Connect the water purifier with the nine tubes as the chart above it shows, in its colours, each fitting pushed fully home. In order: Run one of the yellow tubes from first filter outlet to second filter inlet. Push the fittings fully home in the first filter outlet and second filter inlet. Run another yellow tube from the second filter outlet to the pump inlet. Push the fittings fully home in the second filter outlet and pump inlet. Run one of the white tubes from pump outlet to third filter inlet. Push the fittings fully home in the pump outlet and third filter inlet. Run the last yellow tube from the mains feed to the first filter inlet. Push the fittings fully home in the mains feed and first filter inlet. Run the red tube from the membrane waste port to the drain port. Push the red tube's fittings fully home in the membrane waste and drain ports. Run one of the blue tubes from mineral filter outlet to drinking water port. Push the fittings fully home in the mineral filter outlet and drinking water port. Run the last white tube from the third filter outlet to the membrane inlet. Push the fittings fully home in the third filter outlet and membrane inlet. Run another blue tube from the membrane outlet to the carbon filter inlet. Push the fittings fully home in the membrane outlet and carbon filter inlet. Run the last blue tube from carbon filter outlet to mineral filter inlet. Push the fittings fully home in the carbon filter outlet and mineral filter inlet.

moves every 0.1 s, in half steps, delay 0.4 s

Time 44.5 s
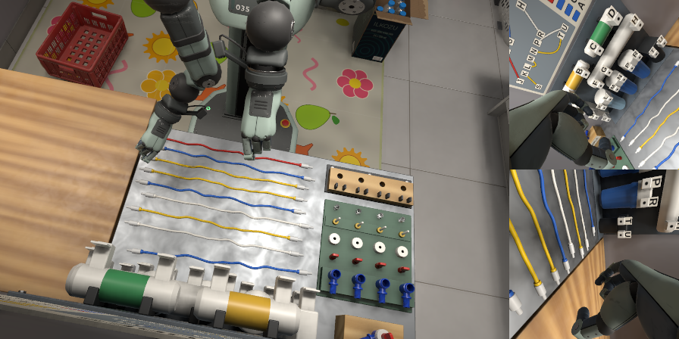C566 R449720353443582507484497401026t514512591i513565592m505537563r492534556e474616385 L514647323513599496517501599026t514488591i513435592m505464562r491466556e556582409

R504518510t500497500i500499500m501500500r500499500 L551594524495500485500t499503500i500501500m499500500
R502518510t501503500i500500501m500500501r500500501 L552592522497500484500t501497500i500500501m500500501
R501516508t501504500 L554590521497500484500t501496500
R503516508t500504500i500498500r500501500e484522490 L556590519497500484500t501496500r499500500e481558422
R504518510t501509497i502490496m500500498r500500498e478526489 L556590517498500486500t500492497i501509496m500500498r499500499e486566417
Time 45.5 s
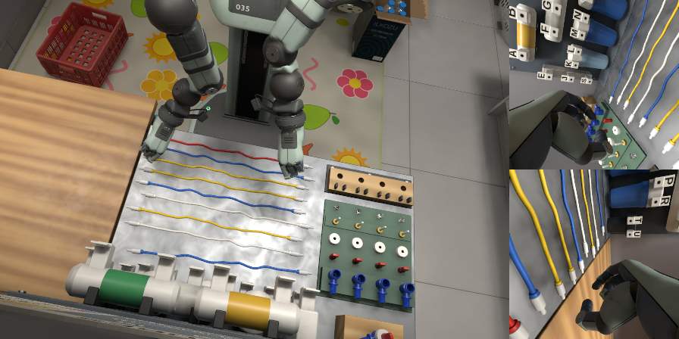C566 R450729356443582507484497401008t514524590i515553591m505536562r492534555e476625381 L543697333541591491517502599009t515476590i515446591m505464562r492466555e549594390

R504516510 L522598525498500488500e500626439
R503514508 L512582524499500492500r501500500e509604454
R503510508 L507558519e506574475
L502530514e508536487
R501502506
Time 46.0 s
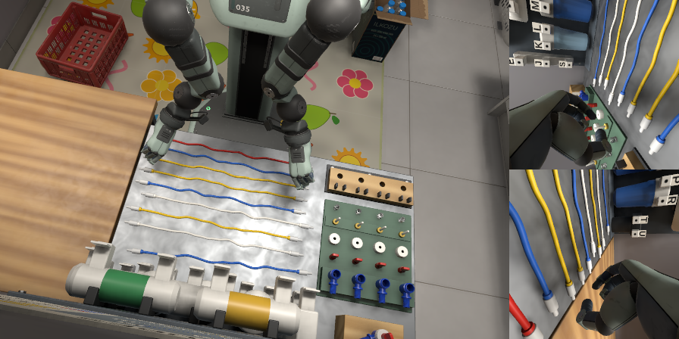C566 R450733356443582507484497401010t514523591i514555592m505536562r492534556e474630379 L555722336553584488516503599010t514477591i515444592m505464562r491466555e545618373

R501502506 L501502506
hold
hold
hold
hold
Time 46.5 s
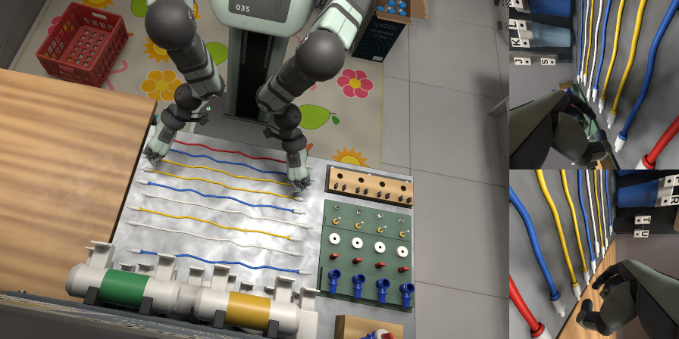C566 R450735357443582507484497401010t514523591i514555592m505536562r492534556e475632379 L557735339556582488516503599010t514477591i515444592m505464562r492466555e544633367

R502502510 L501502508
hold
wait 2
Lt500496506
hold
Lt500497506
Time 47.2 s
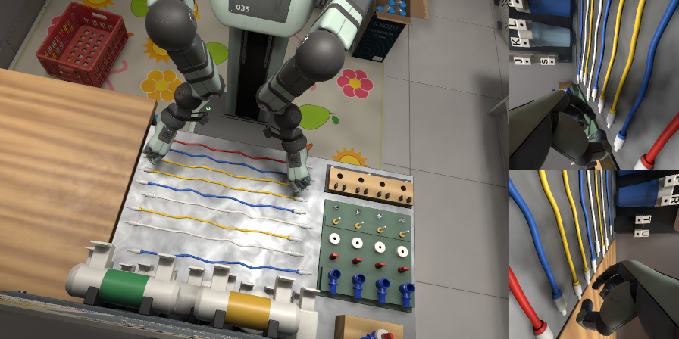C566 R450735358443582507484497401010t514523591i514555592m505536562r492534556e475633379 L557735339556582488516503599010t514477591i515444592m505464562r492466555e544633367

Lt500500504
Lt500502504
Lt499503504
Lt499503503
Lt499503503
Lt499503502
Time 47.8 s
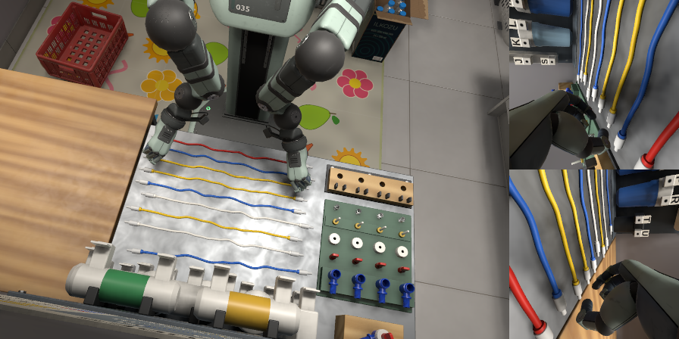C566 R450735357443582507484497401010t514523591i514555592m505536562r492534556e475633379 L557735339556582488516503599007t514474598i515444592m505464562r492466555e544633367

hold
Lt500503501
Lt500502501
Rt500501505
Rt500504506
Rt500504506
Rt500502504
Rt500499504
Rt499498504
Rt499497503
Rt499497503
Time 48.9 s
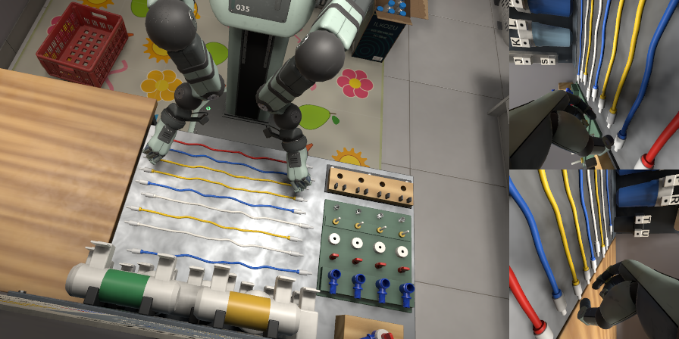C566 R450735357443582507484497401007t514526597i514555592m505536562r492534556e475633379 L557735339556582488516503599015t513481604i515444592m505464562r492466555e544633367

Rt499497502
Rt499497502
Rt500497501
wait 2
R507500517496500488500 L501502518500500510500
R511502527490500479500 L501502530498500523500
R512502535487500472500 L502504536497500531500
R512506536487500472500 L504508536497500531500
R509514527491500481500 L503516528499500518500
R505524519497500492500 L501522520
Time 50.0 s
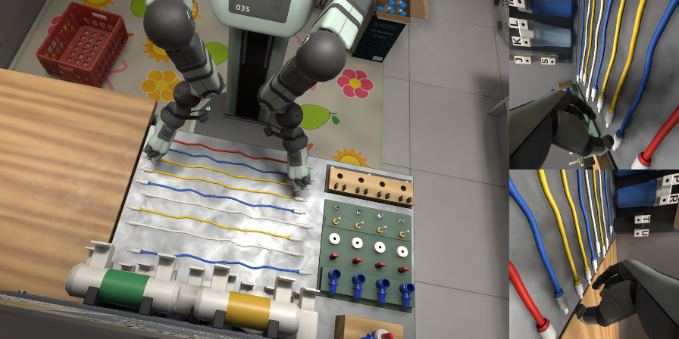C566 R451735359447585505484496401015t513519604i514555592m505536562r492534556e474632379 L557735341552585488516504599015t513481604i515444592m505464562r492466555e544633367

R505520519 L502518522
R506510525 L505508530
R505504532 L505502532
R505500528 L505500528
R505492515 L502490514
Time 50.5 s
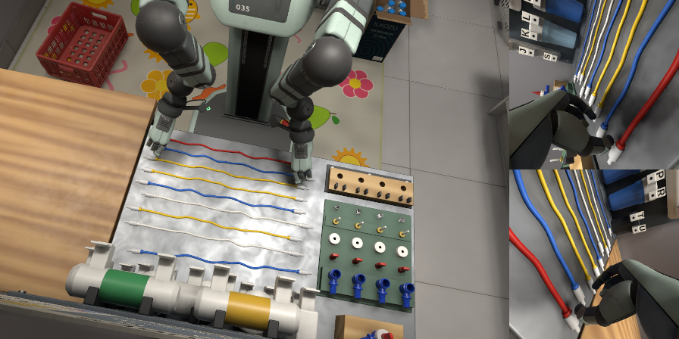C566 R453738364462592498484491402015t513519604i514555592m505536562r492534556e471634378 L557738346536592486516509598015t513481604i515444592m505464562r492466555e547635365

R502484500 L499482494
R504484473 L496484464
R504492451 L492494442
R505502446 L491504445
R505508459 L494512463
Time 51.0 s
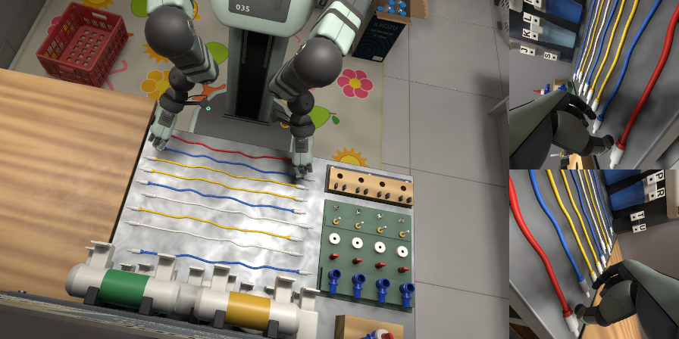C566 R454738367462592498484491402015t513519604i514555592m505536562r492534556e474637378 L558737350537592486516509598015t513481604i515444592m505464562r492466555e544637366

R505516483 L498516490
R503518506 L502516514
R504514522 L505512528
R505504528 L505506532
R507500527 L503502530
